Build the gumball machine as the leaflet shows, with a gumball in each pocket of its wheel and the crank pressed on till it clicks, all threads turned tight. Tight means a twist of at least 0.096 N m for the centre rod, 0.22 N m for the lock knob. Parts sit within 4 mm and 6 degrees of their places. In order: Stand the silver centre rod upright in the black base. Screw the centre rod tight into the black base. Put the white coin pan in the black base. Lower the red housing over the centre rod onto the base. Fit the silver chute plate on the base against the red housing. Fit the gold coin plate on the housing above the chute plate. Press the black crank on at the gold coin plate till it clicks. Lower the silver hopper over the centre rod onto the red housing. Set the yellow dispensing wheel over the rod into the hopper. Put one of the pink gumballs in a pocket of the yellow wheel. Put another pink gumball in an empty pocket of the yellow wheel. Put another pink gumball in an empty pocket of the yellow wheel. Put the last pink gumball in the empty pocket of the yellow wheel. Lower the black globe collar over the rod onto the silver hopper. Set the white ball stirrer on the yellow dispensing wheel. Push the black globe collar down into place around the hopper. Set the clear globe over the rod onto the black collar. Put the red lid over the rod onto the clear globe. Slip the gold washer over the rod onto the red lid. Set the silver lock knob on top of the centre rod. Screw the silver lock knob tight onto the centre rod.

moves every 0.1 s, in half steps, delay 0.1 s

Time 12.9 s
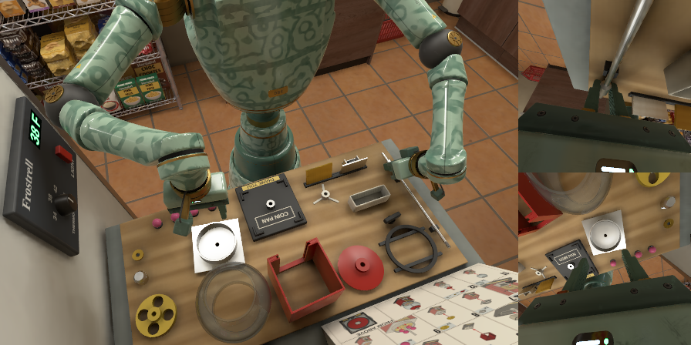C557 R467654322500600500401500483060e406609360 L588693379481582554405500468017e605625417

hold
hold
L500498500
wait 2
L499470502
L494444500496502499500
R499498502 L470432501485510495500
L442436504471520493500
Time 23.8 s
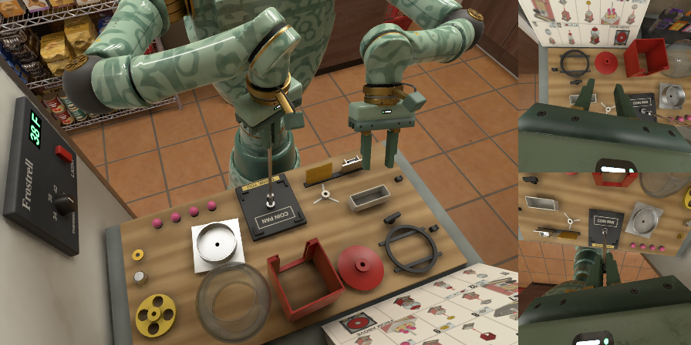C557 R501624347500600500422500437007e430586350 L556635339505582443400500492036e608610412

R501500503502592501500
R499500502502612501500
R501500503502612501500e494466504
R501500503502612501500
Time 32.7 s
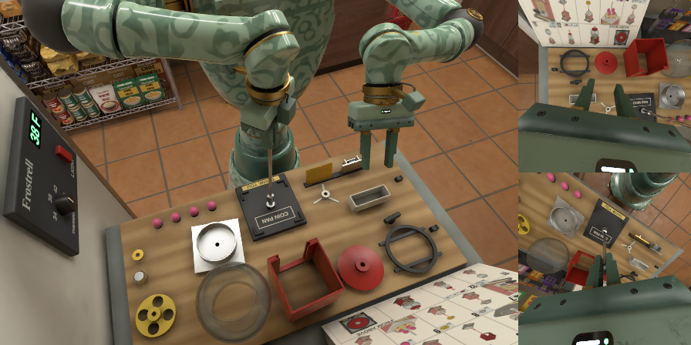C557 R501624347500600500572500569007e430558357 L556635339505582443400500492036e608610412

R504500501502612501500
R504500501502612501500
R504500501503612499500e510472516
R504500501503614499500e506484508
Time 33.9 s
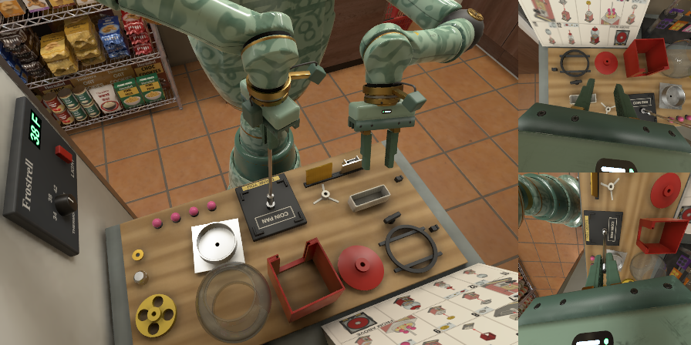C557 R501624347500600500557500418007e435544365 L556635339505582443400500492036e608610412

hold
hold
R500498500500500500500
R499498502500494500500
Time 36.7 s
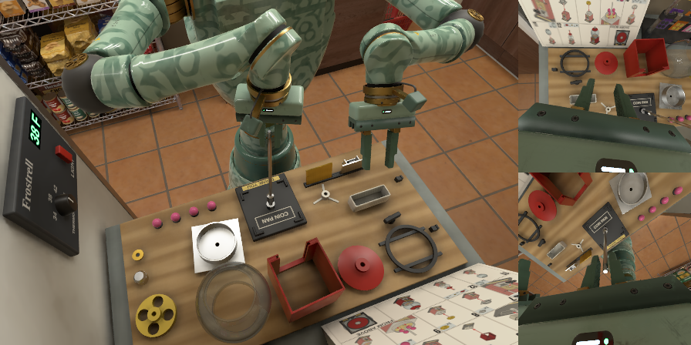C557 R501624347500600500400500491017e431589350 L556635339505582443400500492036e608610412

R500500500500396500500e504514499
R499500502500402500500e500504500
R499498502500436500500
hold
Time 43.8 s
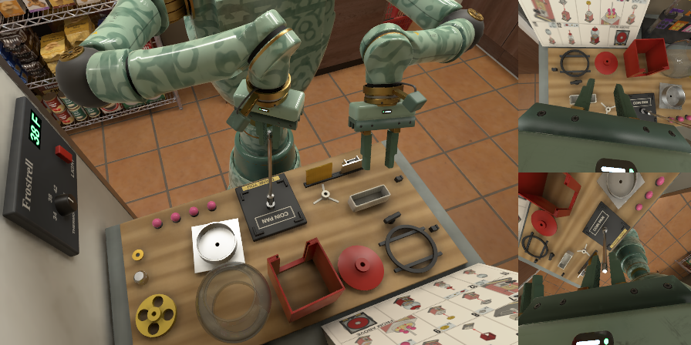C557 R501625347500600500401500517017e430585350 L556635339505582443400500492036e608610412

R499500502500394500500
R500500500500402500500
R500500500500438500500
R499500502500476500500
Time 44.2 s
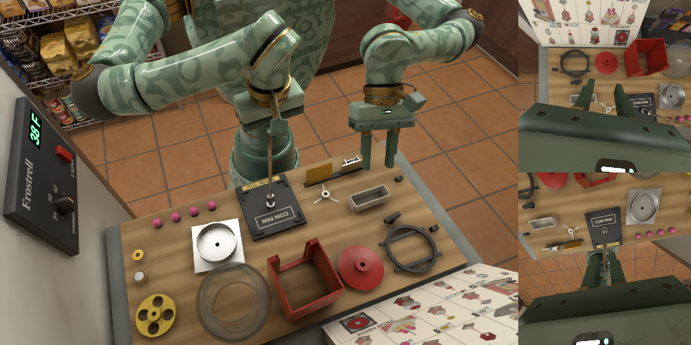C557 R501625347500600501412500453017e432591349 L556635339505582443400500492036e608610412

R499498502
hold
R500498500498502499483
hold
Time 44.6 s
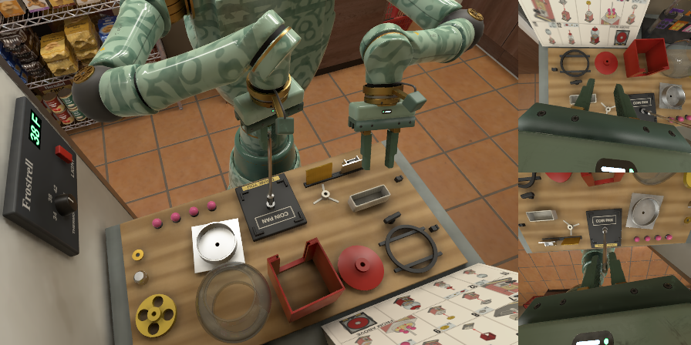C557 R501625347500600500412500452007e432591349 L556635339505582443400500492036e608610412

R501500503500500500500
hold
hold
hold
R501500503500546500500
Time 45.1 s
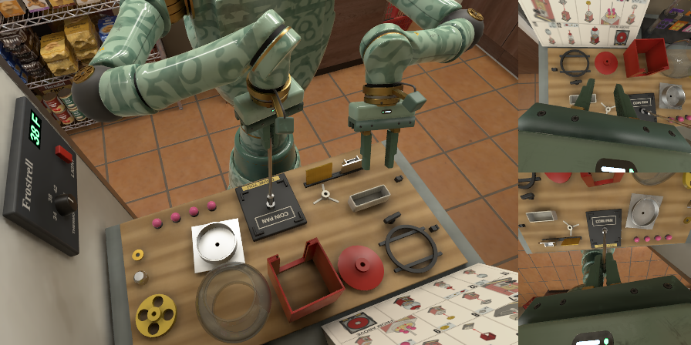C557 R501625347499600500412500452007e432591349 L556635339505582443400500492036e608610412

R501500503500592500500
R501500503500612500500
R501500503502612501500
R501500503502614501500
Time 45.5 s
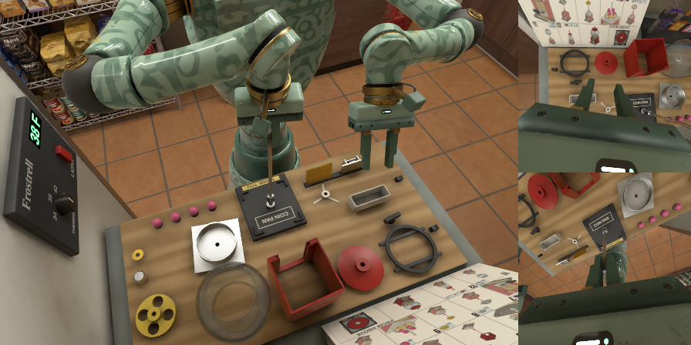C557 R501625347500600500401500512007e430583350 L556635339505582443400500492036e608610412

R501500503502614501500
R501500503500614500500e494466506
R501500503500614500500
R501500503502614501500
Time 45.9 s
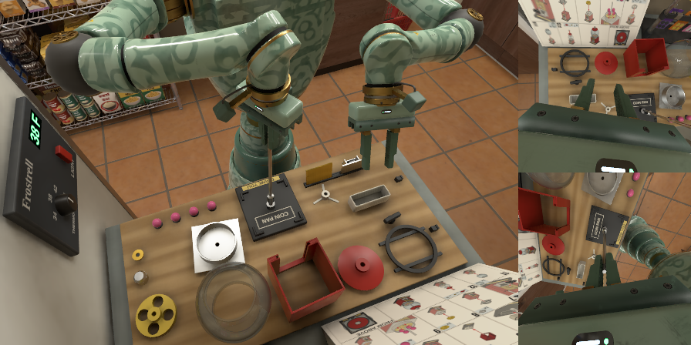C557 R501625347500600500441500581007e429575352 L556635339505582443400500492036e608610412

R501500503502612501500
R501500503502612501500
R501500503502614501500
R501500503501614503500
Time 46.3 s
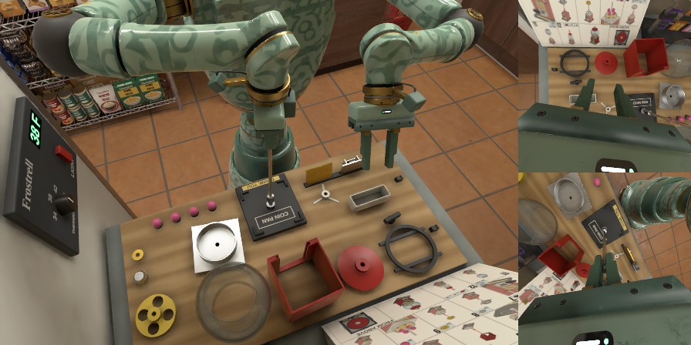C557 R501625347501600500519500598007e428566354 L556635339505582443400500492036e608610412

R501500503501612503500
R501500503502614501500
R501500503502614501500
R503500503502612501500
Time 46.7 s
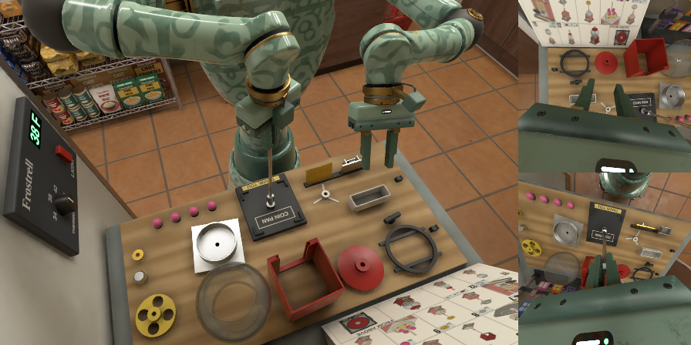C557 R501625347500600499585501553007e430557357 L556635339505582443400500492036e608610412

R503500503503614499500
R503500503503614499500
R503500503503612499500
R503500503503614499500e508478513
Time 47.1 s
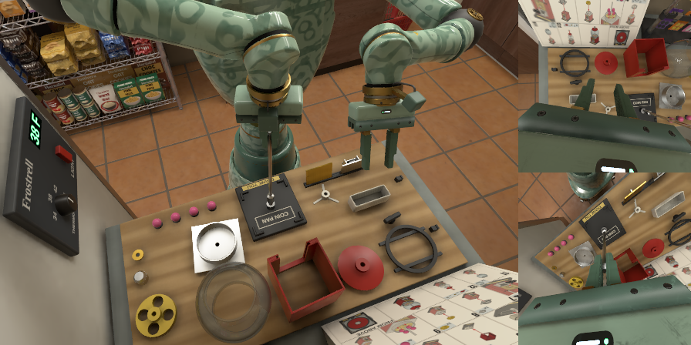C557 R501625347499600500597500475007e433549361 L556635339505582443400500492036e608610412

R503500503503608499500
R502500501500568500500
R502500501500526500500
hold
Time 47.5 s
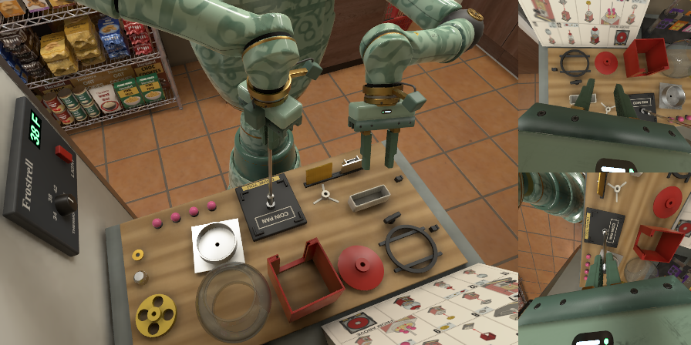C557 R501625347500600500565500424007e434546363 L556635339505582443400500492036e608610412

hold
R502500501500500500510
hold
hold
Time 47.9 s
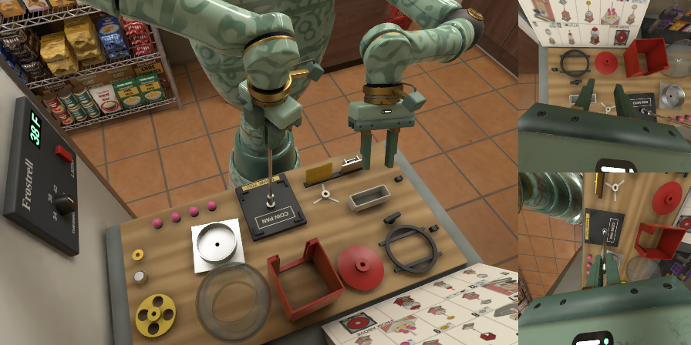C557 R501625347499600500565501424017e435546363 L556635339505582443400500492036e608610412

hold
hold
hold
R499470502500500500509 L472518508492508499500
R496444501500498500500 L442540517484518499503
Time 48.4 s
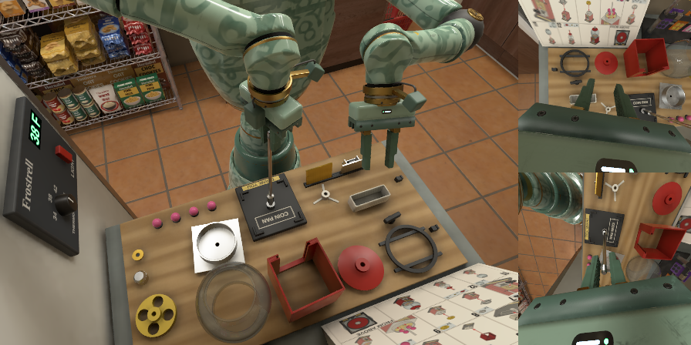C557 R501623347499600500565501424026e434545364 L554637339504581441400500493036e608612413

R480436498500488500500 L416556526477524501500
R461452496500476500500 L403564528472526502503
R439496495498458499500 L397568528472528503500
R421544498498444499500 L397570528471530505500
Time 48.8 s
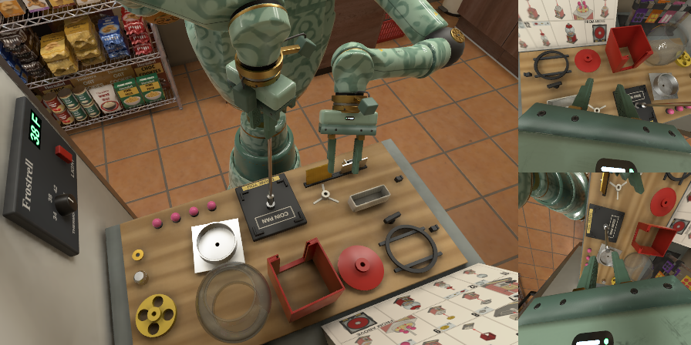C557 R492616346500600499580500440026e426544366 L533651345490567427401500514040e603626416

R416574507500440500500 L398570528470530507500
R422582515500442500500 L400570529470530507500
R433580520500446500500 L405568528472530508500
R440574523499450502500 L412564524474528510500
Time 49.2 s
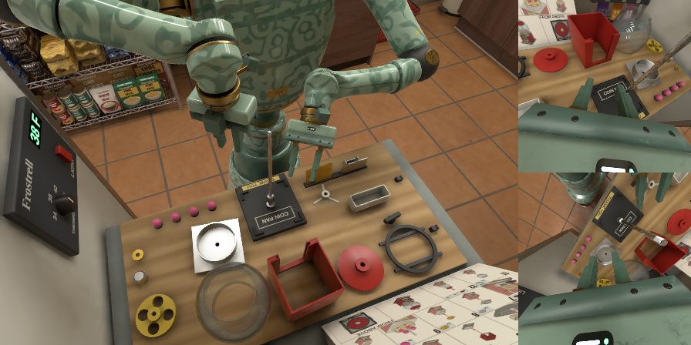C557 R478631349501600500596499473026e408558364 L515664350473553420405500532040e597640421

R457556518499464502500 L434550516479522508500
R474536510500478500500 L457534509486516506500
R488514505500490500500 L482516503
R497504503 L495506503
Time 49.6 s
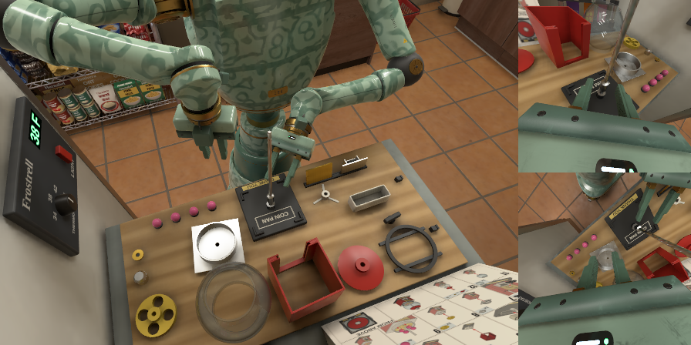C557 R471639351501600500600499492026e402565365 L505672352461543418410500543040e593645424

hold
hold
hold
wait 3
L494514486
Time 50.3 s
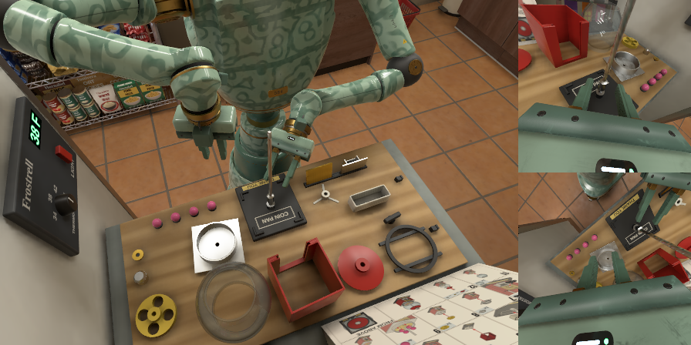C557 R471639351500600500600500492026e402565365 L505672352461543418410500543040e593645424

L488530473
L485538470
L486534472499500497500
L490528478
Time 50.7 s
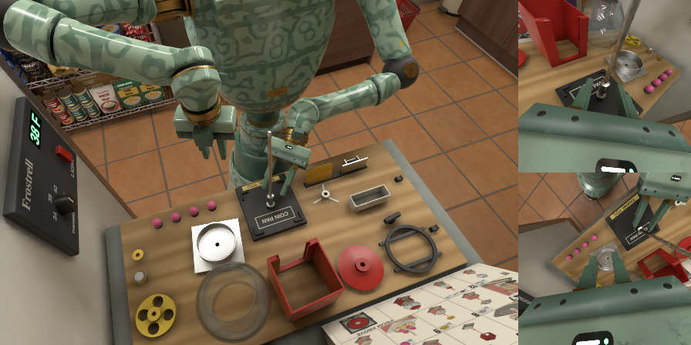C557 R471639351500600500600500492026e402565365 L502678347461543418410500543040e588646422

L492520485
L496512492
hold
hold
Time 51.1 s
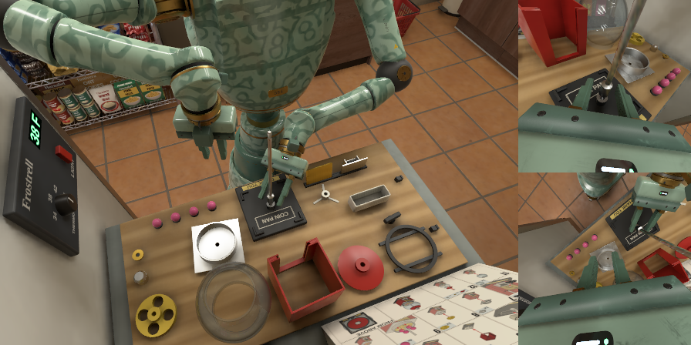C557 R471639351500600500600500492026e402565365 L501682344461542418410501543040e586647421

L499498502500500500460
hold
hold
hold
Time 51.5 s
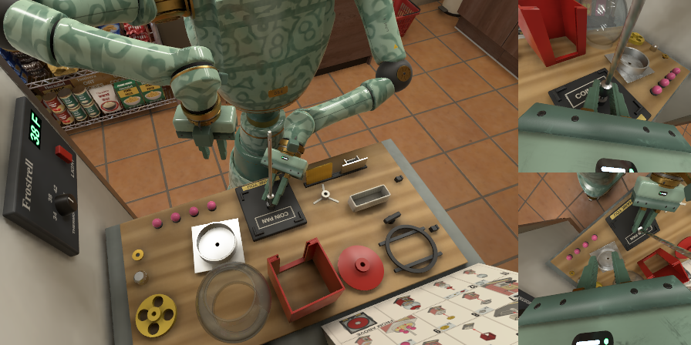C557 R471639351500600500600500492026e402565365 L501682344461543418410501543017e586647421

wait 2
L500500500500504500500
L500500500500508500500
L500500500500512500500
L501502503500512500500
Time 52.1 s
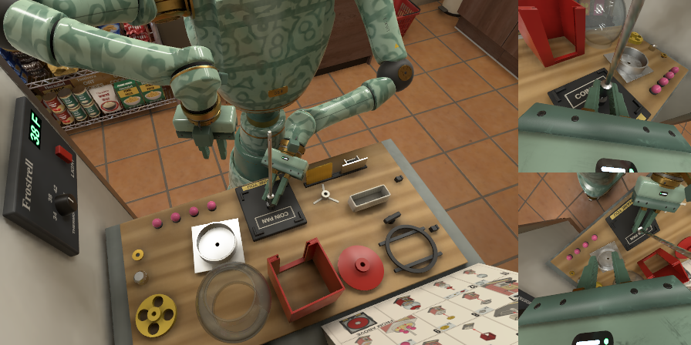C557 R471639351500600500600500492026e402565365 L501682344458542420411501546017e587645420

L501502503500512500500
L501502503500510500500
hold
hold
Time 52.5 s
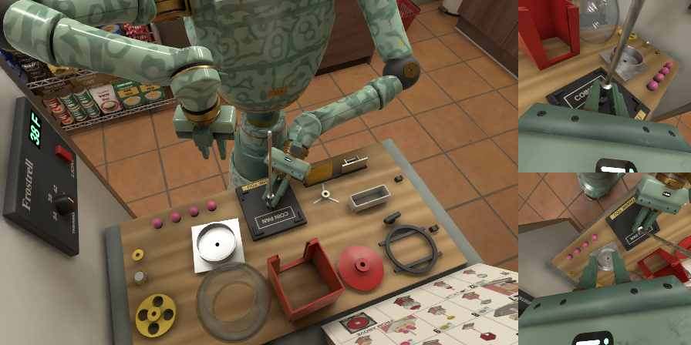C557 R471639351500600500600500492026e402565365 L501682344453542423415501553017e589643419

L500500500
hold
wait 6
L500500500500500500517
hold
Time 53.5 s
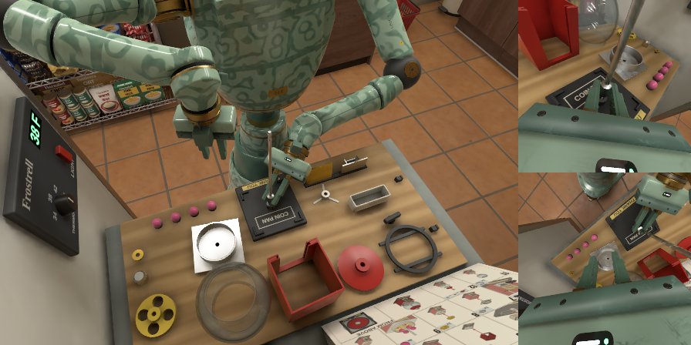C557 R471639351500600500600500492026e402565365 L501682344453543423415501553032e589643419

hold
hold
L512478521500502500500
L527458540501500503500
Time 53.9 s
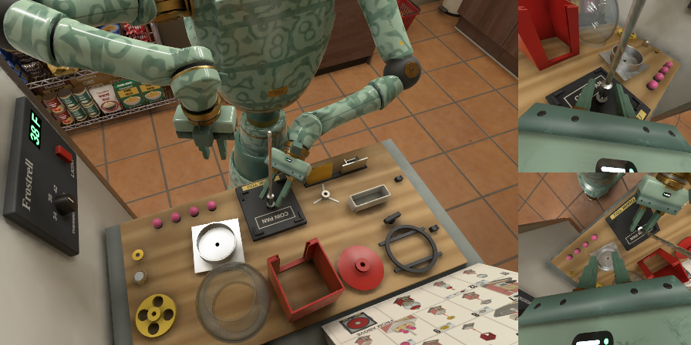C557 R471639351500600500600500492026e402565365 L502679347452543423415501553034e591642419

L542452545510492509500
L547462538521482519500
L549484518536470531500
L550508501547458543500
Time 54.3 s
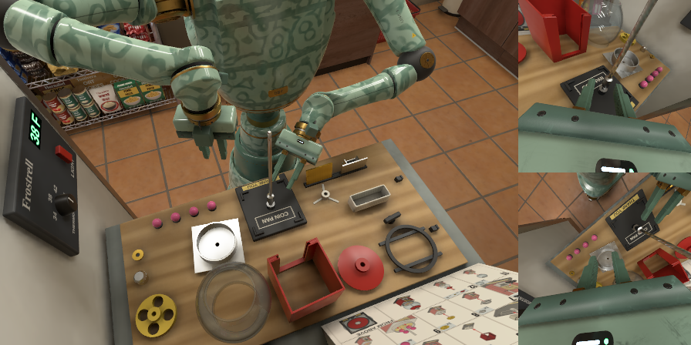C557 R471639351500600500600500492026e402565365 L511673353456548424411483542034e600640425

L549518491550452546500
L549520491550448546497
L551516491548446547500
L551512493546446546500
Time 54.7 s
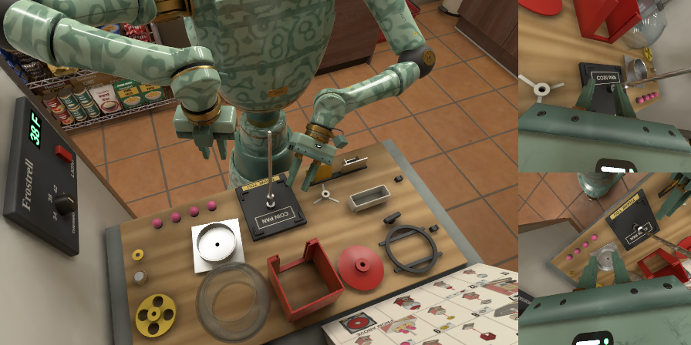C557 R471639351500600500600500492026e402565365 L521677351464561429416445495031e601643430

L551508493543444543500
L549508493543442543500
L548508494541440543500
L548510494539438542500
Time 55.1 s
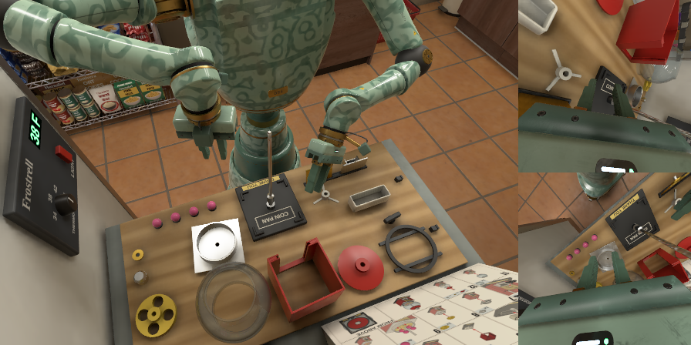C557 R471639351500600500600500492026e402565365 L531679350471571436449432447031e600645433

L546510494537438541500
L545508496537436541500
L544506495536436539500
L544506495536434539497
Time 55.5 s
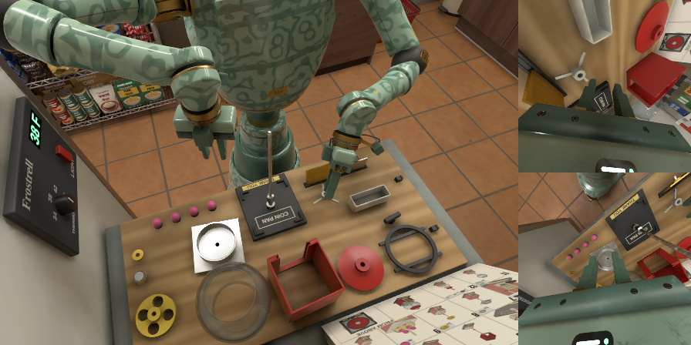C557 R471639351500600500600500492026e402565365 L541681348476579444501443418031e599647435

L541502496536432539500
L539500498535432536500
L537498497533432536500
L534496498533430536500
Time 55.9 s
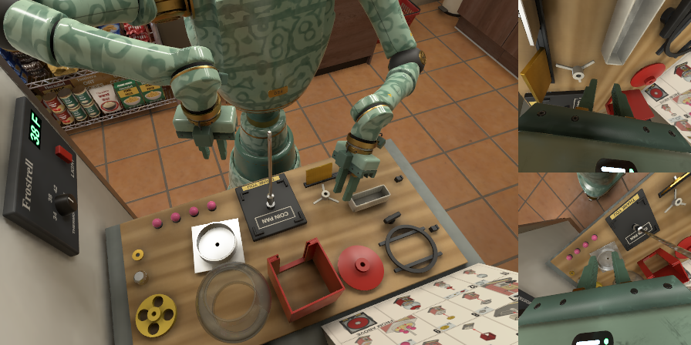C557 R471639351500600500600500492026e402565365 L549681348478586454554471421028e598648434

L532494500531430535500
L529492501531428533500
L525492500531428533500
L523492499531428533500
